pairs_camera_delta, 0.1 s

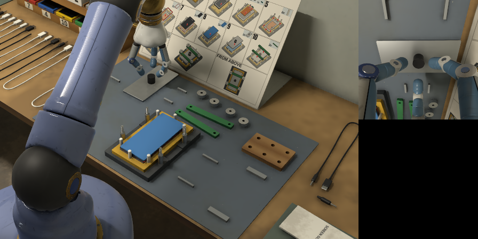R -77 -140 1409, -2 76 65, 93 -23 30, 38, tips 0 -27 147, 23 14 147, -24 13 146. Base. Camera 865, 2 -76 -65

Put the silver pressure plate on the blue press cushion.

position x=+1 y=+6 z=+6 rotation rx=+0.6 ry=+0.0 rz=-0.2 grip=+1 thumb thumb_x=+0 thumb_y=+0 thumb_z=+0 index index_x=+0 index_y=+0 index_z=+0 middle middle_x=+0 middle_y=+0 middle_z=+0 | base forward=+0 left=+0 turn_left=+0.0
